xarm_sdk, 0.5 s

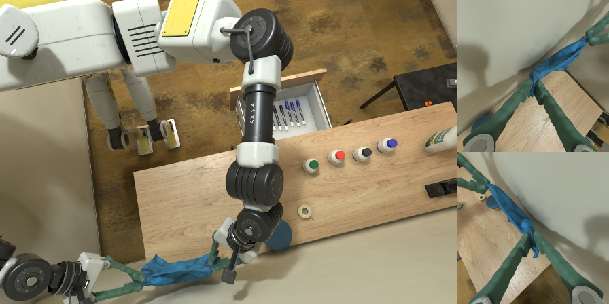R 757 126 532, 37 56 -74, 83 -56 0, 4. L 757 336 531, 39 -47 -79, -75 -66 2, 3. Camera 629 394 1238, -21 5 -98, 22 97 0
right.set_servo_cartesian([757.3, 126.3, 531.7, 180.0, -42.1, 56.1])
right.set_gripper_position(29)
left.set_servo_cartesian([756.5, 335.9, 531.3, 178.3, -38.0, -47.6])
left.set_gripper_position(23)

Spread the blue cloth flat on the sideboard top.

right.set_servo_cartesian([757.2, 126.4, 531.7, 180.0, -42.1, 56.0])
right.set_gripper_position(39)
left.set_servo_cartesian([756.4, 335.9, 531.2, 178.3, -38.0, -47.8])
left.set_gripper_position(1)
